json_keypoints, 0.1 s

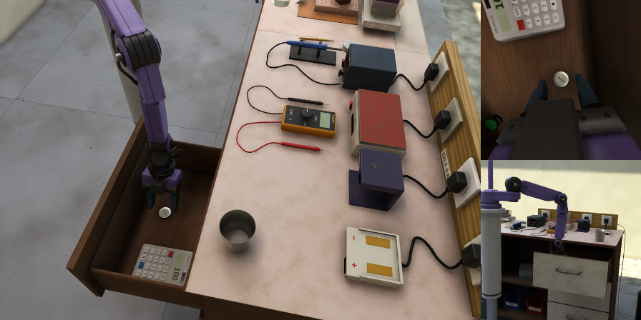R 460 20 570, 28 -13 -95, -42 -91 0, 57. Camera 973 82 1452, -57 18 -80, 24 97 4
{"arm": {"points": [426.4, 35.7, 684.1, 476.7, 54.7, 570.1, 444.1, -15.1, 570.1]}}

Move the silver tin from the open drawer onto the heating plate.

{"arm": {"points": [427.3, 36.1, 671.3, 477.5, 55.2, 557.3, 444.9, -14.6, 557.4]}}
